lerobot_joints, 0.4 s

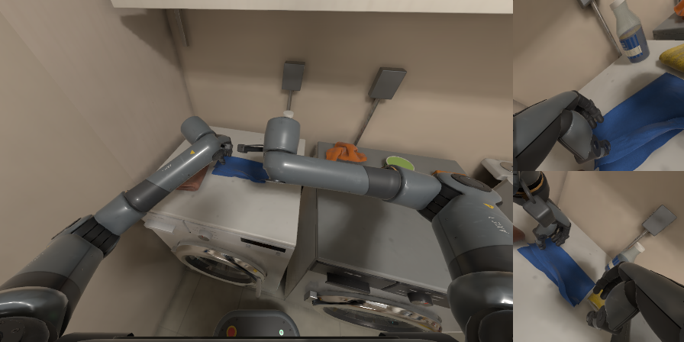R joints 60 49 -61 124 39 -94 85, 541 -47 961, 0 0 -100, 100 -9 0, 32, tips 17 23 123, 26 71 125, 6 71 124, -15 70 121. L joints 40 39 -37 100 34 -72 35, 660 127 899, 4 -1 -100, -97 25 -4, 32, tips 17 -23 123, 26 -71 124, 6 -71 124, -15 -71 121. Torso joints 609. Base. Head 0 46. Camera 131 -1 1365, 70 0 -72, 0 -100 0
{"right_j1.pos": 59.9, "right_j2.pos": 48.8, "right_j3.pos": -61.0, "right_j4.pos": 124.4, "right_j5.pos": 39.5, "right_j6.pos": -94.2, "right_j7.pos": 85.2, "right_grip.pos": 33, "right_thumb_x.pos": 16.6, "right_thumb_y.pos": 22.5, "right_thumb_z.pos": 123.3, "right_index_x.pos": 25.7, "right_index_y.pos": 70.6, "right_index_z.pos": 124.5, "right_middle_x.pos": 5.6, "right_middle_y.pos": 70.9, "right_middle_z.pos": 124.3, "right_ring_x.pos": -14.7, "right_ring_y.pos": 70.4, "right_ring_z.pos": 120.6, "left_j1.pos": 40.0, "left_j2.pos": 38.8, "left_j3.pos": -37.5, "left_j4.pos": 100.2, "left_j5.pos": 34.3, "left_j6.pos": -72.2, "left_j7.pos": 35.3, "left_grip.pos": 33, "left_thumb_x.pos": 17.1, "left_thumb_y.pos": -22.7, "left_thumb_z.pos": 123.0, "left_index_x.pos": 25.7, "left_index_y.pos": -70.9, "left_index_z.pos": 124.3, "left_middle_x.pos": 5.6, "left_middle_y.pos": -70.9, "left_middle_z.pos": 124.5, "left_ring_x.pos": -14.7, "left_ring_y.pos": -70.9, "left_ring_z.pos": 120.7, "t1.pos": 609.4, "forward.pos": 0.0, "left.pos": 0.0, "turn_left.pos": 0.0, "pan.pos": 0.0, "tilt.pos": 45.9}

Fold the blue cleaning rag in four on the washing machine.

{"right_j1.pos": 59.8, "right_j2.pos": 48.8, "right_j3.pos": -60.9, "right_j4.pos": 124.4, "right_j5.pos": 39.5, "right_j6.pos": -94.2, "right_j7.pos": 85.2, "right_grip.pos": 33, "right_thumb_x.pos": 16.5, "right_thumb_y.pos": 22.4, "right_thumb_z.pos": 123.3, "right_index_x.pos": 26.3, "right_index_y.pos": 71.3, "right_index_z.pos": 125.3, "right_middle_x.pos": 5.6, "right_middle_y.pos": 70.9, "right_middle_z.pos": 124.4, "right_ring_x.pos": -14.8, "right_ring_y.pos": 70.4, "right_ring_z.pos": 120.6, "left_j1.pos": 39.7, "left_j2.pos": 36.5, "left_j3.pos": -39.5, "left_j4.pos": 96.0, "left_j5.pos": 31.9, "left_j6.pos": -68.8, "left_j7.pos": 35.4, "left_grip.pos": 33, "left_thumb_x.pos": 17.1, "left_thumb_y.pos": -22.5, "left_thumb_z.pos": 123.0, "left_index_x.pos": 25.6, "left_index_y.pos": -71.2, "left_index_z.pos": 124.3, "left_middle_x.pos": 5.6, "left_middle_y.pos": -71.5, "left_middle_z.pos": 124.3, "left_ring_x.pos": -15.0, "left_ring_y.pos": -70.8, "left_ring_z.pos": 120.5, "t1.pos": 609.4, "forward.pos": 0.0, "left.pos": 0.0, "turn_left.pos": 0.0, "pan.pos": 0.0, "tilt.pos": 45.9}
